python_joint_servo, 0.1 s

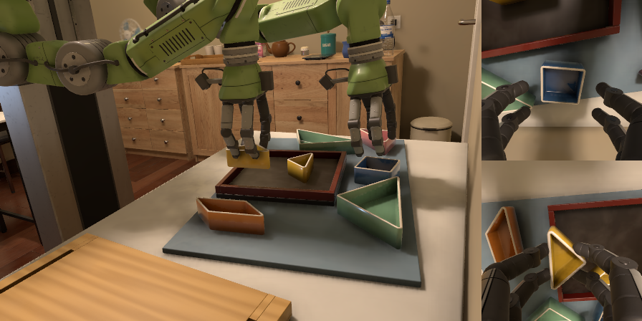R joints -14 -5 74 45 119 149 36, 521 -85 108, 1 0 -100, -13 99 0, 25, tips 18 -20 146, 18 21 146, -18 20 146, -18 -20 146. L joints -12 50 22 24 144 108 67, 711 64 90, 14 -1 -99, 2 100 -1, 82, tips 19 50 147, 18 -49 147, -18 -49 146, -18 49 146. Torso joints 638. Base. Camera 858 -658 318, -50 80 -33, 86 50 -9
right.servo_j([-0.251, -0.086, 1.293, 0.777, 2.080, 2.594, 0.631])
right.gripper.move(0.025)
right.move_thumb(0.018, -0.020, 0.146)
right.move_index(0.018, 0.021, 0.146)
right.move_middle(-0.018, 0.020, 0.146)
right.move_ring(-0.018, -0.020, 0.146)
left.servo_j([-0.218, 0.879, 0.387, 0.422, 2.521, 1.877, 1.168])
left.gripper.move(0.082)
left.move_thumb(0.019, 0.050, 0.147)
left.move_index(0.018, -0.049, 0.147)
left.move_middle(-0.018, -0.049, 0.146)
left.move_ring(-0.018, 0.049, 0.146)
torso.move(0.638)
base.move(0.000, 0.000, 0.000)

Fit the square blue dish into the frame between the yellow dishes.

right.servo_j([-0.270, -0.122, 1.322, 0.781, 2.075, 2.603, 0.596])
right.gripper.move(0.010)
right.move_thumb(0.018, 0.007, 0.133)
right.move_index(0.018, -0.019, 0.124)
right.move_middle(-0.018, -0.018, 0.125)
right.move_ring(-0.018, 0.019, 0.124)
left.servo_j([-0.214, 0.895, 0.370, 0.413, 2.533, 1.853, 1.122])
left.gripper.move(0.083)
left.move_index(0.018, -0.050, 0.147)
left.move_middle(-0.018, -0.050, 0.146)
left.move_ring(-0.018, 0.050, 0.146)
